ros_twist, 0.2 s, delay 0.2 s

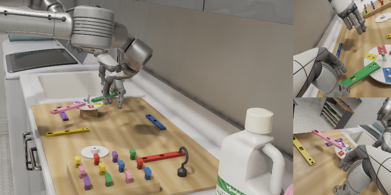R 597 -123 116, -2 1 -100, -31 95 2, 46, tips 14 20 134, 26 81 135, 7 82 135, -11 43 71. L 654 87 111, 1 -3 -100, -46 89 -3, 33, tips 14 -25 134, 25 -75 136, 7 -75 136, -11 -46 63. Base. Camera 146 -1330 541, 42 86 -30, 90 -42 4

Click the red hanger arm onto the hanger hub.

right_twist: {linear: {x: 0.025, y: -0.253, z: -0.040}, angular: {x: -0.03, y: -0.02, z: -0.30}}
right_gripper: {position: 0.046}
right_thumb: {thumb_x: 0.000, thumb_y: 0.000, thumb_z: 0.000}
right_index: {index_x: 0.000, index_y: 0.000, index_z: 0.000}
right_middle: {middle_x: 0.000, middle_y: 0.000, middle_z: 0.000}
right_ring: {ring_x: 0.000, ring_y: 0.000, ring_z: 0.000}
left_twist: {linear: {x: -0.130, y: 0.172, z: 0.117}, angular: {x: 0.03, y: 0.02, z: 0.73}}
left_gripper: {position: 0.038}
left_thumb: {thumb_x: 0.000, thumb_y: 0.000, thumb_z: 0.000}
left_index: {index_x: 0.000, index_y: 0.000, index_z: 0.000}
left_middle: {middle_x: 0.000, middle_y: 0.000, middle_z: 0.000}
left_ring: {ring_x: 0.000, ring_y: 0.006, ring_z: 0.006}
cmd_vel: {linear: {x: 0.000, y: 0.000}, angular: {z: 0.00}}
